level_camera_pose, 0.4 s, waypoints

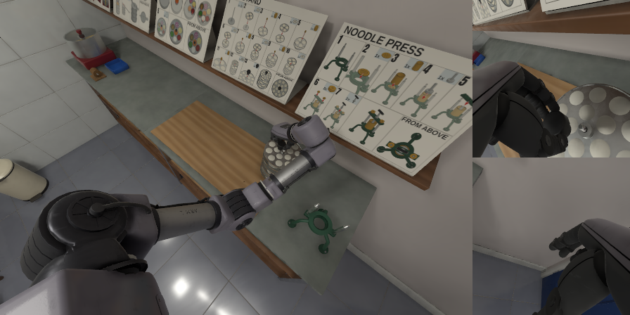R 478 567 -134, 7 99 -10, 89 -1 46, 96, tips 15 -12 123, 26 105 124, 5 106 125, -16 106 122, -40 102 103. L 187 584 449, -1 100 0, 37 0 -93, 28, tips 15 -25 124, 22 -69 125, 5 -68 125, -12 -43 56, -28 -40 52. Base. Head 56 57. Camera 850, 0 84 55, 100 0 0
R619642217507599490589499546096t500500500i500500500m500500500r500500500l500500500 L547646362499600500537500407028t500500500i500500500m500500500r500500500l500500500 B500500500 E500500

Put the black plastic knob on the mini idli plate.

R620642217 L548646363500600500536500407013t501489498i500505499m500505498l500500499
